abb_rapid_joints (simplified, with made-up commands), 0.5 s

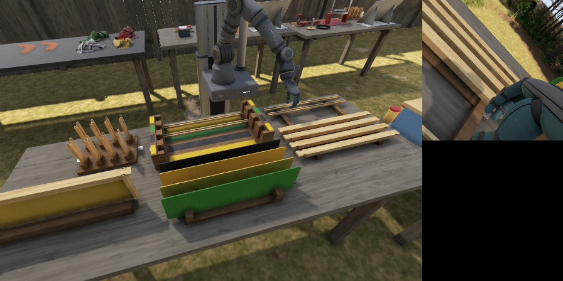R joints -14 16 22 118 -61 28 85, 456 215 97, 0 2 -100, 100 0 0, 27, tips 12 19 105, 18 59 105, 3 59 106. Torso joints 483. Base. Camera 1129 -328 613, -71 16 -69, 25 97 -3
MoveAbsJ [-13.7,15.6,22.1,117.8,-61.3,27.9,84.9], v10, fine, tool0;
g_MoveTo 27.4;
Set_thumb [12.5,19.1,104.8];
Set_index [17.8,59.1,105.2];
Set_middle [3.3,59.2,105.5];
Set_torso [483.0];
Set_base [0.0,0.0,0.0];

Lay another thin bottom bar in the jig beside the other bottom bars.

MoveAbsJ [-30.9,33.6,25.6,99.8,-68.1,45.0,99.5], v300, fine, tool0;
g_MoveTo 27.3;
Set_thumb [12.7,19.2,104.8];
Set_index [17.9,59.5,105.1];
Set_middle [3.3,59.1,105.5];
Set_base [0.0,0.1,0.0];
